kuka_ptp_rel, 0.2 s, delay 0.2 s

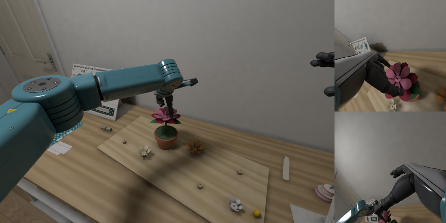R joints 39 43 7 126 75 -49 76, 502 -211 457, 26 97 -3, 94 -24 23, 96, tips 15 -12 123, 21 106 124, 4 106 125. L joints 104 17 -93 66 57 -83 94, 684 145 215, 11 -10 -99, -76 -65 -2, 52, tips 15 -1 125, 15 -92 125, 6 -43 72. Torso joints 275. Base. Camera 168 20 550, 82 19 -54, 22 -97 0

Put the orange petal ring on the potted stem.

R: PTP_REL {A1 0.01, A2 0.00, A3 0.02, A4 -0.13, A5 0.11, A6 0.02, A7 -0.13}
L: PTP_REL {A1 1.71, A2 0.99, A3 0.25, A4 1.11, A5 1.21, A6 -1.17, A7 -0.65}
L: GRIP(55.5)
